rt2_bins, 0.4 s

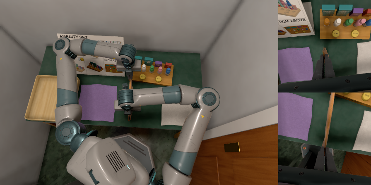R 320 100 196, 0 0 -100, 51 -86 0, 4. L 509 216 196, 0 0 -100, 52 -85 0, 4. Base. Camera 155 -66 1161, 29 18 -94, 52 -85 0

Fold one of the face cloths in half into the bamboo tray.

0 128 128 128 128 128 128 247 128 128 128 128 128 128 248 122 128 167
